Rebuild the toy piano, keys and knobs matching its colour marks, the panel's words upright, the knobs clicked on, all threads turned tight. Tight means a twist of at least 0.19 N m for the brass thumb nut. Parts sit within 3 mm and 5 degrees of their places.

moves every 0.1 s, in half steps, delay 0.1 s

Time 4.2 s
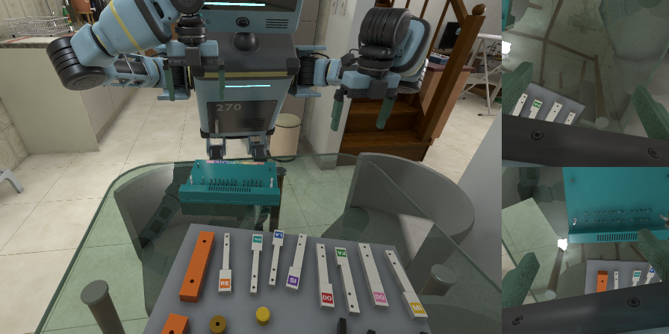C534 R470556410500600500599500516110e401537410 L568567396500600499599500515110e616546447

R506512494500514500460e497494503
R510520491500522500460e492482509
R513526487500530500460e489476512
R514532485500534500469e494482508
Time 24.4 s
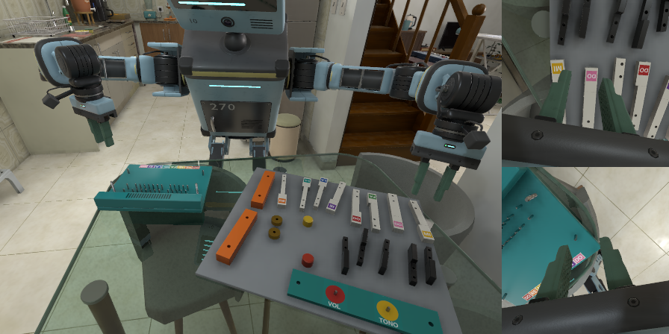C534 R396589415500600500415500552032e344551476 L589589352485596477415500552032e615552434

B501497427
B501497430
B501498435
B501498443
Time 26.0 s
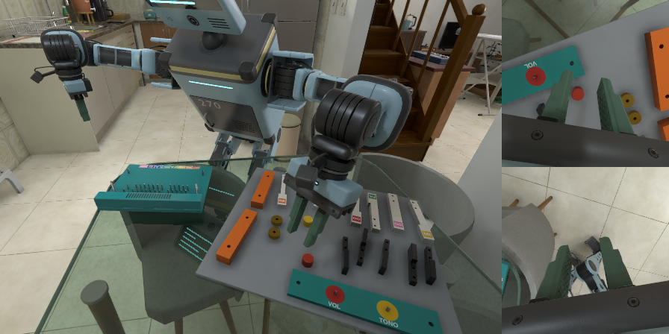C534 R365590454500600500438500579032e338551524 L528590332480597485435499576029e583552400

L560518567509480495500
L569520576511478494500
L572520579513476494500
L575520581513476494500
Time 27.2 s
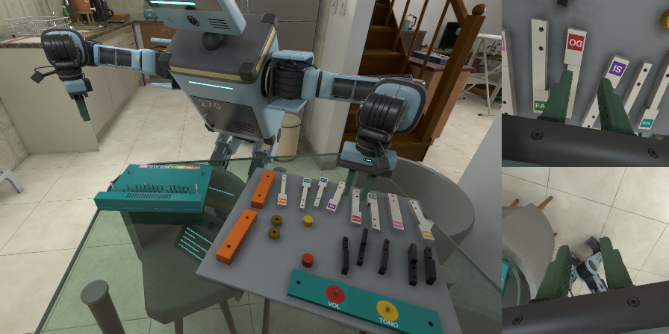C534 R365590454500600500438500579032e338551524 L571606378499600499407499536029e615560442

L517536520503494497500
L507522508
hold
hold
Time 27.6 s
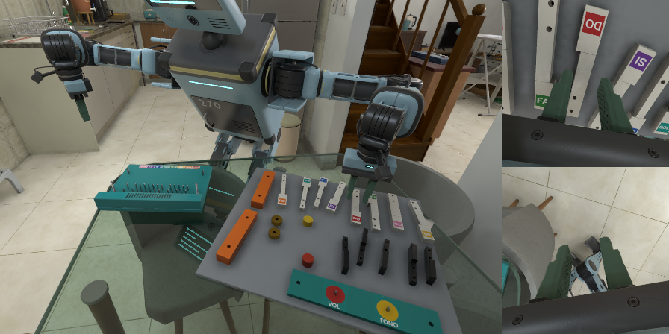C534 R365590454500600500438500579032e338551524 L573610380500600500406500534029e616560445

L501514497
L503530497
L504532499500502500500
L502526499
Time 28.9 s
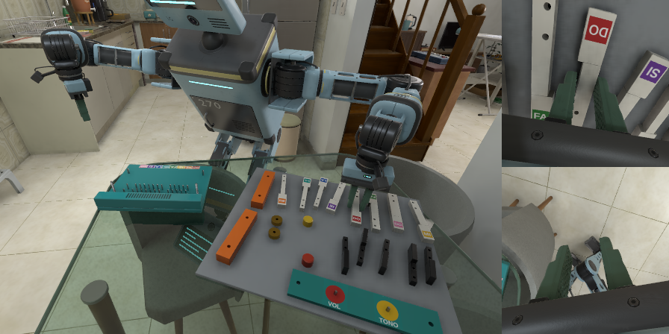C534 R365590454500600500438500579032e338551524 L574617380500600500406500535016e616560445

hold
L500500500500500500494
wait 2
L500482500
L498460501
L488438502500508500500
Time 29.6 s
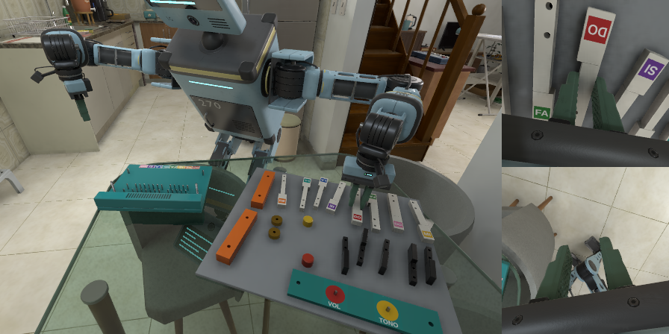C534 R365590454500600500438500579032e338551524 L574613380500600500406500535016e616559445

L476430504500516500500
L462446506500526500500
L451470510500534500500
L447488511500538500500
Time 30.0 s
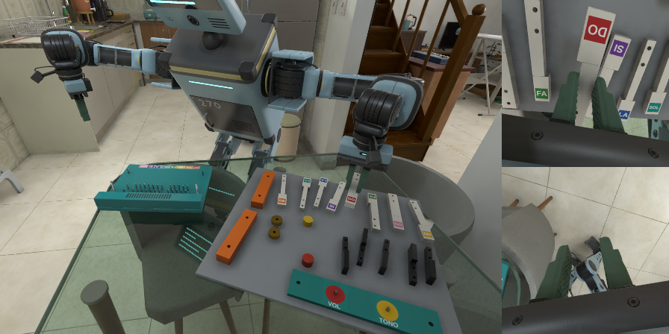C534 R365590454500600500438500579032e338551524 L565601382500600500416500555016e615558441

L447498511500538500500
L446500509500538500500
L446500509501536502500
L446500509501536502500
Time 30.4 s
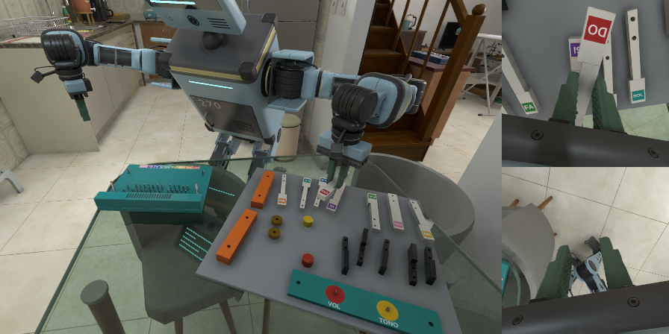C534 R365590454500600500438500579032e338551524 L554601384500600500432500574016e612558434

L447500511500538500500
L447500511500538500500
L446500509501536502500
L446500509501536502500
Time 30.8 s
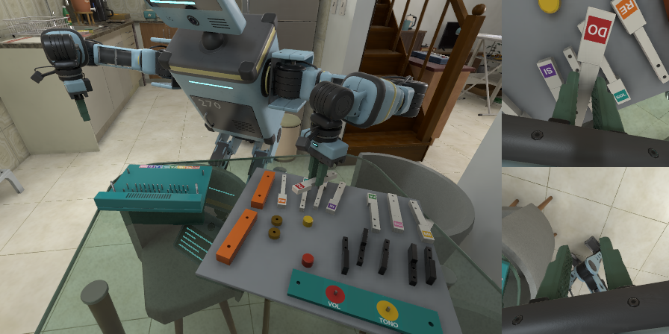C534 R365590454500600500438500579032e338551524 L543601386500600500456500590016e608557426

L446500509500538500500
L447500511500538500500e474492458
L447500511500536500500e472490459
L448500509500536500500e470492459
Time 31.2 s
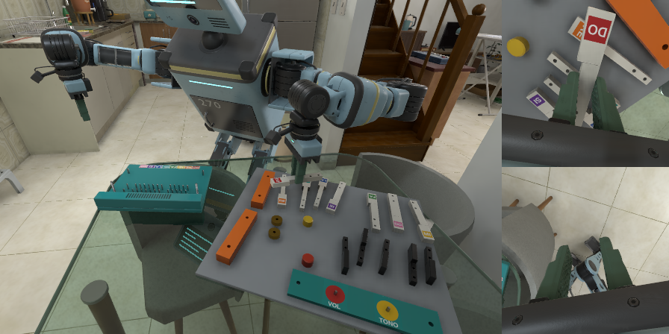C534 R365590454500600500438500579032e338551524 L531601389500600500483500599016e602556417

L448500509500538500500e468492460
L447500511501538502500
L447500511501536502500
L447500511500536500500
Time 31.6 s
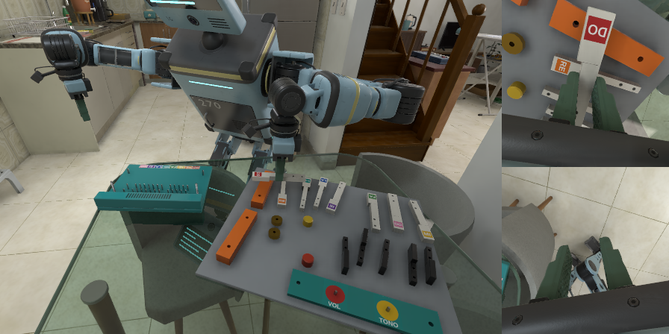C534 R365589454500600500438500579032e338551524 L519601391500600500512500599016e594555408

L446500509500538500500
L446500509500538500500
L446500509501536502500
L447500511501536502500
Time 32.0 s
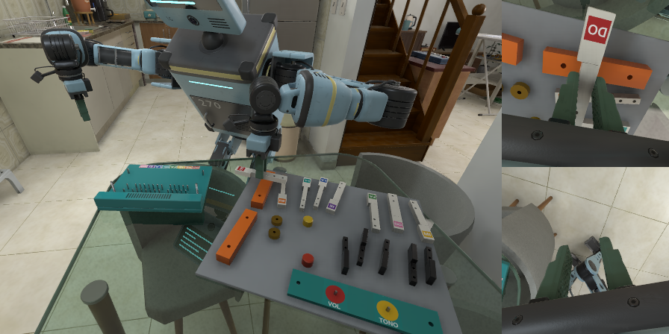C534 R365590454500600500438500579032e338551524 L506601394500600500543500590016e584554400

L447500511500538500500e450490468
L446500509500538500500
L446500509500536500500
L449500510500536500500
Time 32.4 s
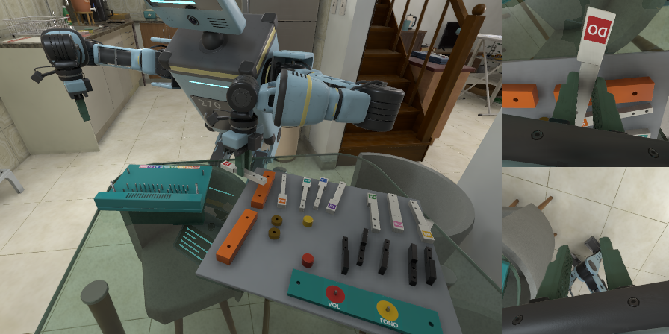C534 R365590454500600500438500579032e338551524 L494601396500600500567500575016e572553393

L447500511500538500500
L446500509501538502500
L446500509501538502500
L446500509500536500500
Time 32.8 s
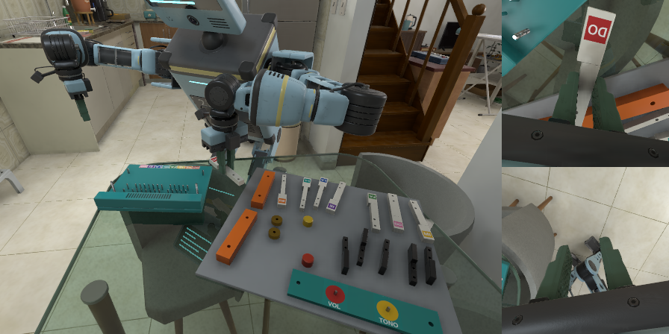C534 R365590454500600500438500579032e338551524 L482601399500600500585500552016e560553388

L447500511500536500500e441494486
L447500511500538500500e446490488
L448500509500538500500
L449502510500536500500
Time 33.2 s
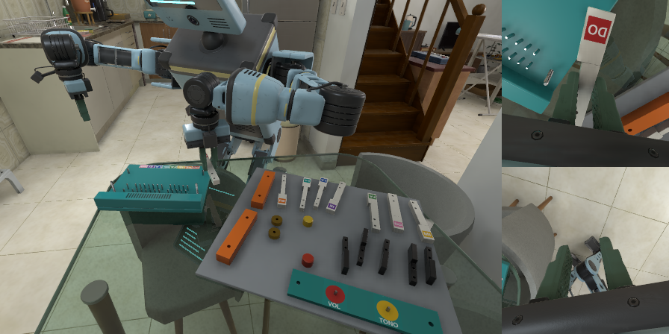C534 R365590454500600500438500579032e338551524 L472601401501600500596499529016e547552386

L449504510501534502500
L453510509499532503500
L458518507498530501500
L472530505500522500500
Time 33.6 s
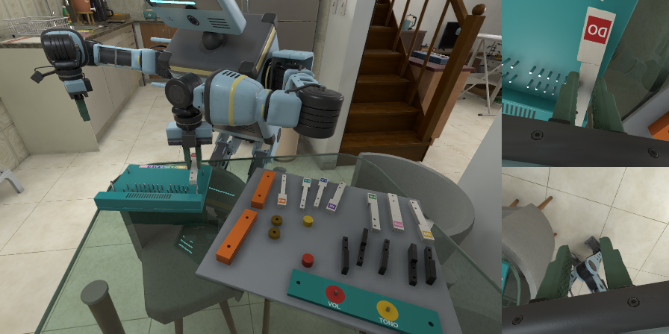C534 R365590454500600500438500579032e338551524 L461604403500600500600500505016e536554385

L484534501500512500500
L494522502
hold
L500500500
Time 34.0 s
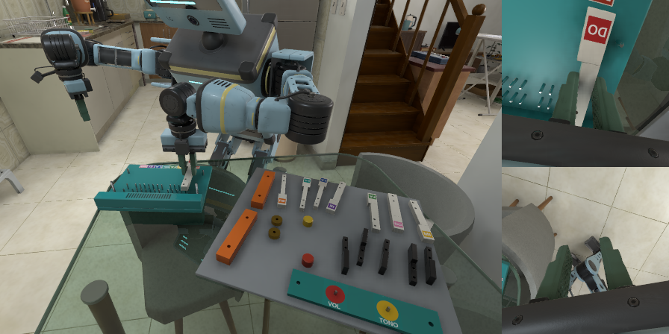C534 R365590454500600500438500579032e338551524 L459608404500600500600500499016e534556385

hold
hold
L501504502
L504510505497502499500
L503512503
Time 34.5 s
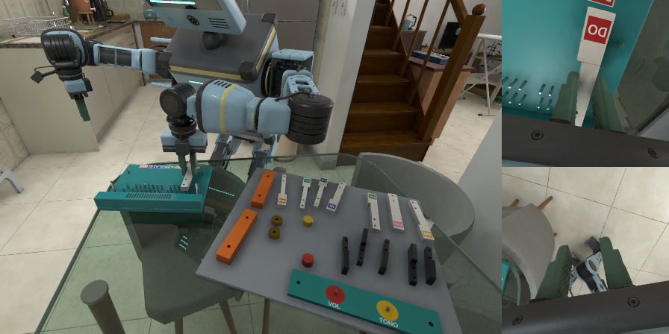C534 R365590454500600500438500579032e338551524 L460610404501600499600499498016e534557385

L501512502
L500514500
L500518500
L500520500
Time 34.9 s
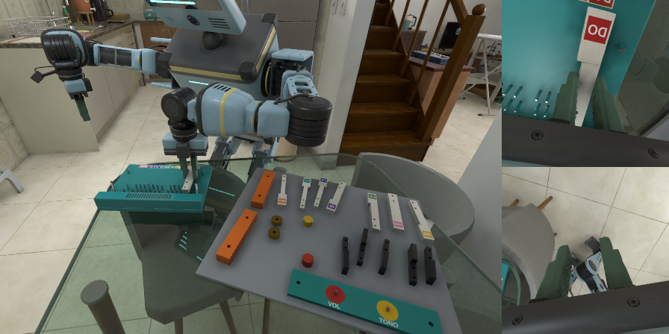C534 R365590454500600500438500579032e338551524 L460613404501600499600499498016e534558385

L500518500
L500510500
hold
hold
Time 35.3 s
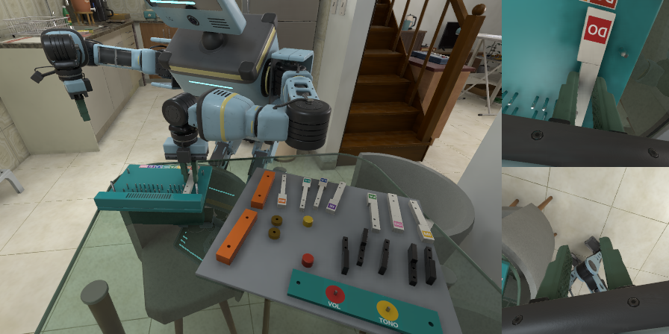C534 R365590454500600500438500579032e338551524 L460615404500600499600500498016e534560385

L500500500500500500510
L500500500500500500504
hold
hold
L500498500
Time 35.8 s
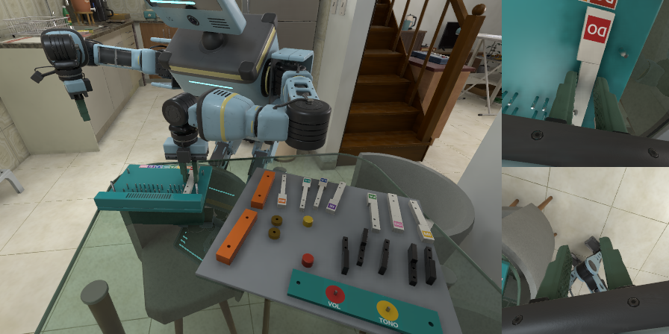C534 R365590454500600500438500579032e338551524 L460615404500600498600500498020e534560385

L500482500
L504462499
L528448497500502500500
L558446498500504500506e562464503
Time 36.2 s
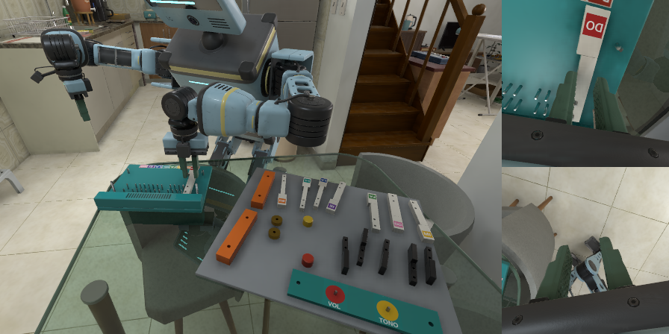C534 R365590454500600500438500579032e338551524 L462608404500600498600499498020e537556385

L585462495500504500500
L603482494502506499500
L611494493502506499500
L611500493502506499500
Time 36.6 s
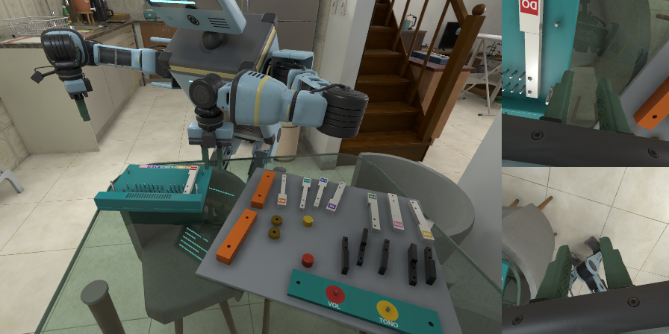C534 R365590454500600500438500579032e338551524 L487603402500600499600500493026e559554388

L609500494502506499500
L609500494502506499500
L607502492502508499500e610500567
L603506494
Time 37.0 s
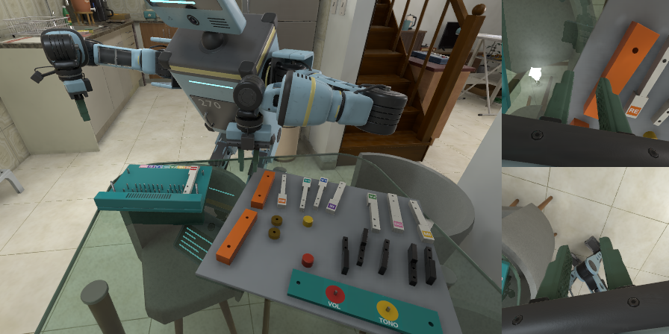C534 R365590454500600500438500579032e338551524 L507603400500600500599500488026e585555400

L595512494502506499500
L583520496
L558528496500504500500
L531532498
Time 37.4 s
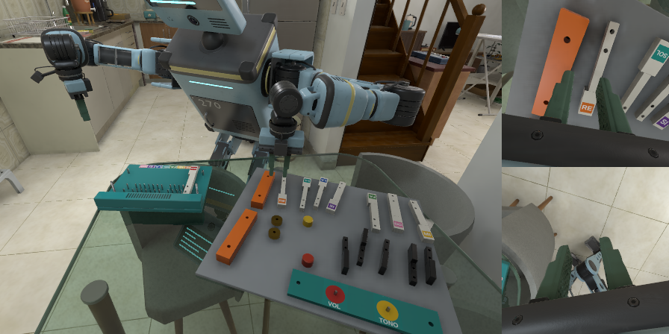C534 R365589454500600500438500579032e338551524 L525607399499600500599501485026e601558415

L512522498
L502508499
hold
hold
L502512499
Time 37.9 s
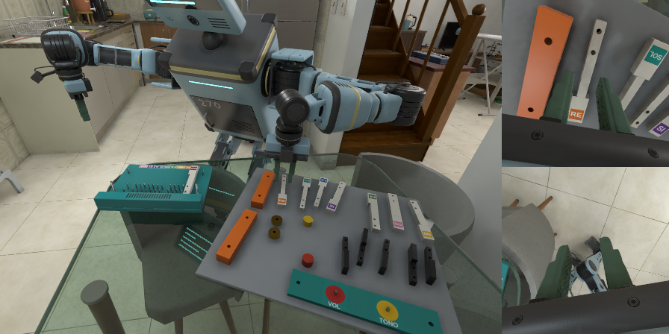C534 R365590454500600500438500579032e338551524 L527610399500600500599500485026e602558417

L502526499
L503530501
L502526499
L502514499
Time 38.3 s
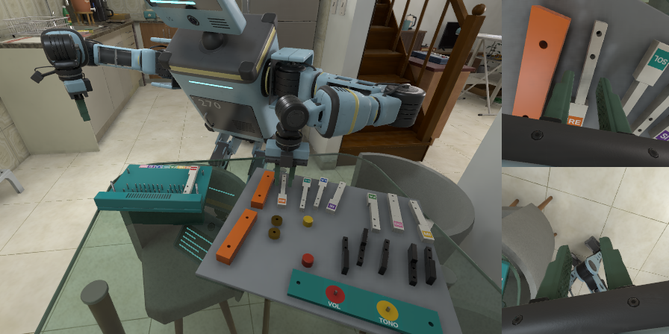C534 R365590454500600500438500579032e338551524 L527615399500600500599500485026e602560417

L500504500
hold
L500500500500500500482
L500500500
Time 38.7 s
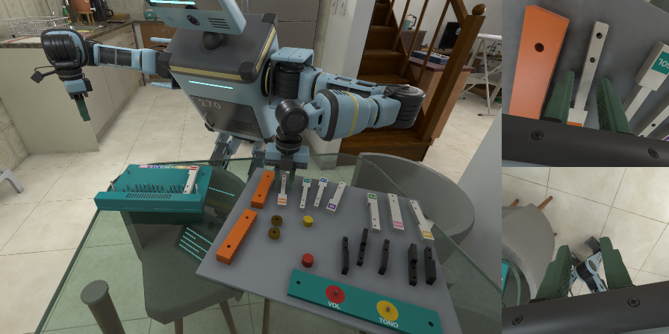C534 R365590454500600500438500579032e338551524 L527616399500600500599500485013e602560417

hold
hold
hold
L500500500500500500496
L500500500500500500504
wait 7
L500480500
L498458501
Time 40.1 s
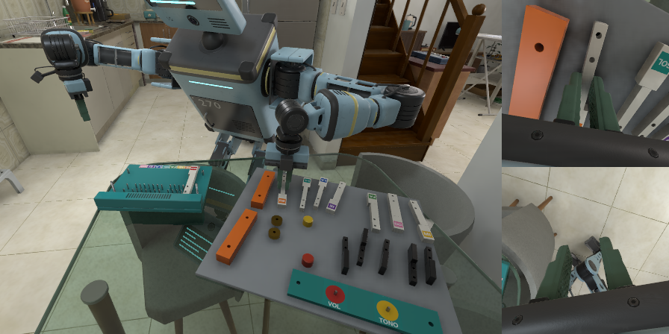C534 R365590454500600500438500579032e338551524 L527616399500600500599500485011e602560417

L494438500499492498500
L485430501499482498500
L477446499500474500500
L472472499500466500500e476486472
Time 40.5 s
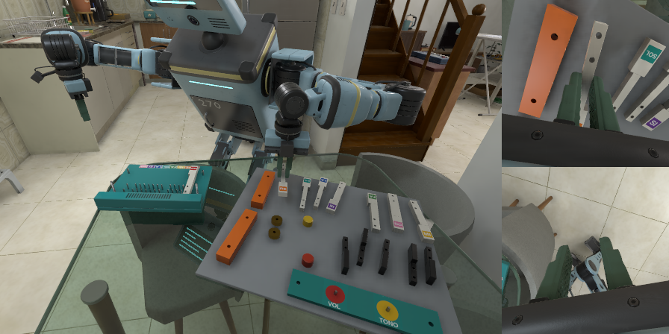C534 R365590454500600500438500579032e338551524 L524602399500600500600500497011e599557414

L470490499500462500500e479488473
L471498501500462500500
L471500501500462500500
L471500501500462500500
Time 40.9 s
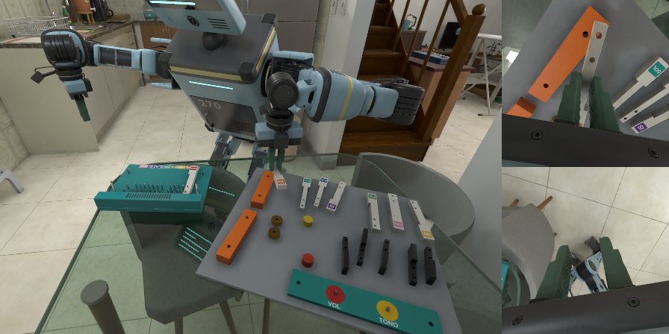C534 R365590454500600500438500579032e338551524 L518600399500600500597500526011e594555408

L471500501500462500500
L468500500500462500500
L468500500500462500500
L471500501500462500500
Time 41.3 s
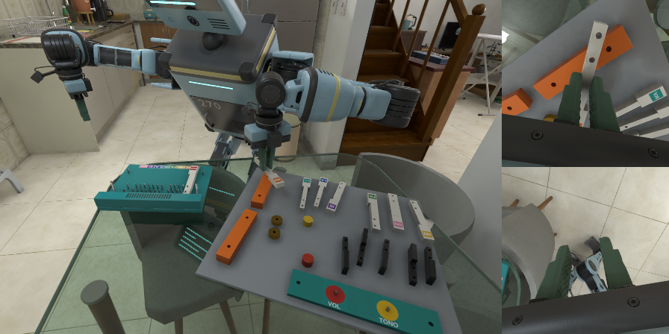C534 R365590454500600500438500579032e338551524 L511600399500600500585500552011e588555402

L471500501499462503500
L471500501499462503500
L470500499500462500500e468490481
L470500499500462500500e467490481
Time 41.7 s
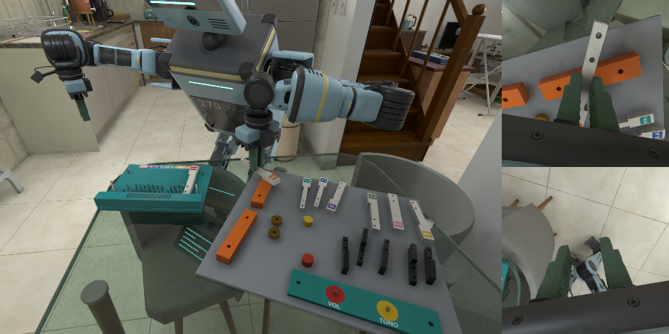C534 R365590454500600500438500579032e338551524 L505600400499600500569500572011e582554398

L469500502500462500500e471492482
L471500501500462500500
L470500499500462500500
L471500501500462500500
